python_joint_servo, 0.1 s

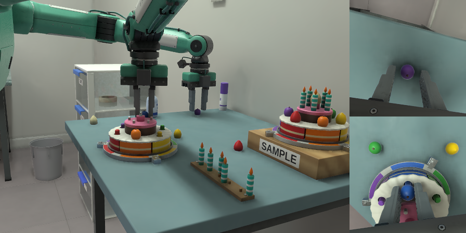R joints 104 29 -111 121 -87 72 16, 451 -75 74, 0 0 -100, 96 -29 0, 21. L joints 85 28 -94 73 88 -82 -35, 708 176 27, 0 0 -100, 98 18 0, 37. Torso joints 561. Camera 248 -854 260, 33 91 -23, 94 -34 3
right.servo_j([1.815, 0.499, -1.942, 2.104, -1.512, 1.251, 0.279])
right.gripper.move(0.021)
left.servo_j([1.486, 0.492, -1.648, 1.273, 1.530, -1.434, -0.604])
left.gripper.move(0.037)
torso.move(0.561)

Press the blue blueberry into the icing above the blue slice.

right.servo_j([1.799, 0.496, -1.952, 2.102, -1.534, 1.241, 0.285])
right.gripper.move(0.000)
left.servo_j([1.471, 0.490, -1.650, 1.271, 1.519, -1.422, -0.603])
